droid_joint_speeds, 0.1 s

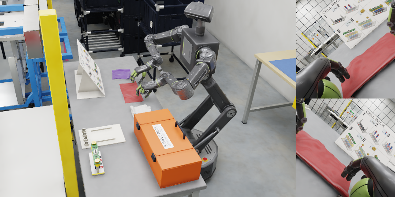R joints 56 44 -90 132 -3 -81 86, 432 -95 30, 37 5 -93, 92 13 37, 40, tips 15 19 125, 23 74 126, 6 74 126, -10 40 66, -22 39 60. L joints 73 45 -108 132 1 -76 97, 437 99 33, 35 -7 -93, -92 17 -36, 39, tips 15 -20 124, 24 -74 125, 6 -74 125, -10 -40 66, -22 -39 59. Torso joints 420. Base. Camera 911 1927 1257, -23 -80 -55, -97 25 3

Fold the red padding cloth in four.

[0.13, 0.05, 0.06, 0.13, 0.30, -0.02, -0.12, 0.56, -0.001, -0.018, 0.000, 0.000, 0.019, 0.000, 0.000, 0.010, 0.000, 0.000, 0.000, 0.000, 0.000, 0.000, 0.000, 0.02, 0.00, 0.02, 0.07, 0.04, -0.07, -0.02, 0.58, 0.000, 0.000, 0.000, 0.000, -0.009, 0.000, 0.000, -0.009, 0.000, 0.000, 0.000, 0.000, 0.000, 0.000, 0.000, 0.000, 0.000, 0.000, 0.00]
